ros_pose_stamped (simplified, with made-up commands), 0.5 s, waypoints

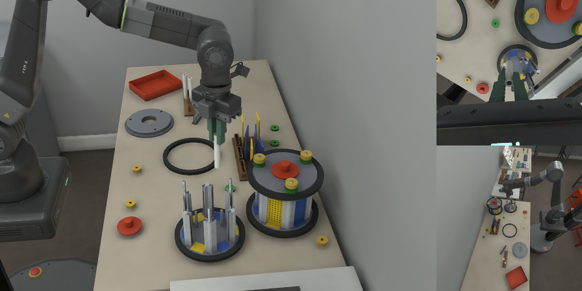R 597 -84 262, 0 1 -100, 72 -70 -1, 13. Base. Camera 545 -994 903, 5 81 -59, 100 -7 -2
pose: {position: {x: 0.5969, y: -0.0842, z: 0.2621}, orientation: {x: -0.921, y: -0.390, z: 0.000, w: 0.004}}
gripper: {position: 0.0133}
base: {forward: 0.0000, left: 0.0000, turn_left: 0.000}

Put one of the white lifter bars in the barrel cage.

pose: {position: {x: 0.6019, y: -0.1352, z: 0.2654}, orientation: {x: -0.930, y: -0.368, z: -0.002, w: -0.001}}
gripper: {position: 0.0004}
base: {forward: 0.0000, left: -0.0001, turn_left: -0.001}
